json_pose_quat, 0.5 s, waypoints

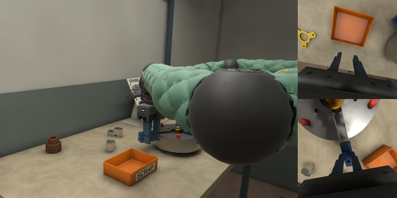R 795 226 96, 0 0 -100, -87 50 0, 23. L 650 403 151, 0 0 -100, 1 -100 0, 36. Base. Camera 208 1048 451, 57 -80 -21, -81 -59 5
{"right": {"position": [0.795, 0.226, 0.096], "rotation": [0.001, 0.500, -0.866, -0.001], "gripper": 0.023}, "left": {"position": [0.650, 0.403, 0.151], "rotation": [0.001, -1.000, -0.003, -0.001], "gripper": 0.036}, "base": [0.000, 0.000, 0.000]}

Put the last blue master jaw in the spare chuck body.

{"right": {"position": [0.778, 0.200, 0.098], "gripper": 0.000}}
